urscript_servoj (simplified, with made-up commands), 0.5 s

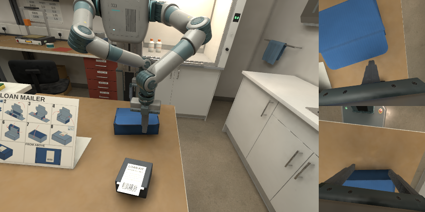R joints 72 -11 -119 103 -121 75 -52, 361 146 867, 14 -1 -99, 7 100 0, 128. L joints 84 25 -119 79 -88 59 -130, 653 186 894, -3 0 -100, 7 100 0, 0. Torso joints 878. Base. Camera 1227 206 1388, -85 6 -52, 1 100 9
right: servoj([1.2637, -0.1847, -2.0828, 1.7937, -2.1116, 1.3058, -0.9047])
right: rq_move(0)
left: servoj([1.4663, 0.4412, -2.0846, 1.3754, -1.5344, 1.0279, -2.2671])
left: rq_move(255)
set_torso([0.878])
set_base([0.000, 0.000, 0.0000])

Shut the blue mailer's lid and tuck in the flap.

right: servoj([1.3137, -0.1126, -2.1174, 1.7935, -2.1074, 1.2054, -1.1285])
left: servoj([1.5344, 0.5395, -2.1707, 1.6274, -1.8063, 0.9154, -1.8212])
set_base([0.000, 0.000, -0.0001])
